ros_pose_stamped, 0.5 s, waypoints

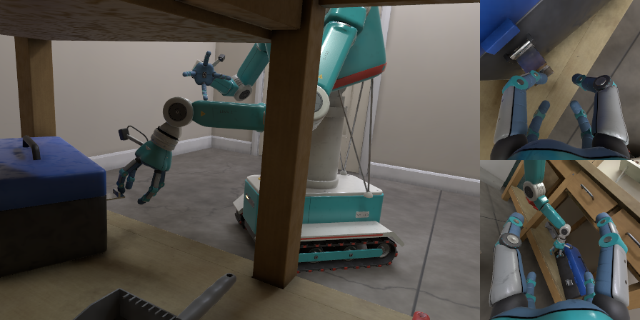R 406 -46 359, 3 100 -7, 100 -3 2, 126, tips 0 -73 123, 72 0 123, 0 72 123, -72 0 123. L 622 343 88, 45 -1 -89, 44 -87 23, 53, tips 0 33 123, 34 0 123, 0 -33 123, -33 0 123. Camera 596 1187 366, -25 -94 -22, -97 24 6
right_pose: {position: {x: 0.4057, y: -0.0463, z: 0.3587}, orientation: {x: -0.520, y: -0.514, z: -0.496, w: 0.468}}
right_gripper: {position: 0.1261}
right_thumb: {thumb_x: 0.0000, thumb_y: -0.0725, thumb_z: 0.1232}
right_index: {index_x: 0.0724, index_y: 0.0000, index_z: 0.1233}
right_middle: {middle_x: 0.0000, middle_y: 0.0724, middle_z: 0.1233}
right_ring: {ring_x: -0.0724, ring_y: 0.0000, ring_z: 0.1233}
left_pose: {position: {x: 0.6217, y: 0.3434, z: 0.0881}, orientation: {x: 0.941, y: 0.247, z: 0.223, w: 0.066}}
left_gripper: {position: 0.0529}
left_thumb: {thumb_x: 0.0000, thumb_y: 0.0331, thumb_z: 0.1231}
left_index: {index_x: 0.0339, index_y: 0.0000, index_z: 0.1229}
left_middle: {middle_x: 0.0000, middle_y: -0.0332, middle_z: 0.1231}
left_ring: {ring_x: -0.0334, ring_y: 0.0000, ring_z: 0.1233}

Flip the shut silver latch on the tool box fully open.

right_pose: {position: {x: 0.4059, y: -0.0461, z: 0.3583}, orientation: {x: -0.520, y: -0.514, z: -0.496, w: 0.468}}
left_pose: {position: {x: 0.6071, y: 0.3384, z: 0.0952}, orientation: {x: 0.941, y: 0.247, z: 0.221, w: 0.066}}
left_gripper: {position: 0.0579}
left_thumb: {thumb_x: 0.0000, thumb_y: 0.0381, thumb_z: 0.1231}
left_index: {index_x: 0.0380, index_y: 0.0000, index_z: 0.1238}
left_middle: {middle_x: 0.0000, middle_y: -0.0372, middle_z: 0.1231}
left_ring: {ring_x: -0.0373, ring_y: 0.0000, ring_z: 0.1233}
